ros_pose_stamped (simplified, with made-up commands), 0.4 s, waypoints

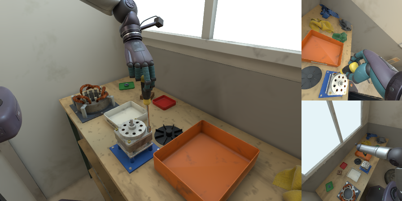R 507 -250 1124, 0 1 -100, -31 -95 -1, 26, tips 15 25 124, 23 66 125, 6 66 125, -10 41 57, -21 40 52. Base. Camera 221 -652 1360, 51 69 -51, 78 -62 -5
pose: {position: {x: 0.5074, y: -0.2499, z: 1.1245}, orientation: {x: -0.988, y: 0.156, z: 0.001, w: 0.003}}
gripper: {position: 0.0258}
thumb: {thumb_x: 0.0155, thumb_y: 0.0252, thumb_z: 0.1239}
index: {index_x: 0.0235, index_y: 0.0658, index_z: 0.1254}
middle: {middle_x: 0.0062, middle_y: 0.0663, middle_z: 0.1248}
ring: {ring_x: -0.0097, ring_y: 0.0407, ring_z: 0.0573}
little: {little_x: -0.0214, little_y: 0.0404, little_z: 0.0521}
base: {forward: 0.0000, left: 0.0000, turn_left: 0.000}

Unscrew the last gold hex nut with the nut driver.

pose: {position: {x: 0.5071, y: -0.2479, z: 1.1240}, orientation: {x: -0.936, y: -0.351, z: 0.001, w: 0.000}}
gripper: {position: 0.0112}
thumb: {thumb_x: 0.0164, thumb_y: 0.0406, thumb_z: 0.1193}
index: {index_x: 0.0221, index_y: 0.0570, index_z: 0.1231}
middle: {middle_x: 0.0061, middle_y: 0.0586, middle_z: 0.1220}
ring: {ring_x: -0.0097, ring_y: 0.0408, ring_z: 0.0569}
little: {little_x: -0.0214, little_y: 0.0414, little_z: 0.0511}
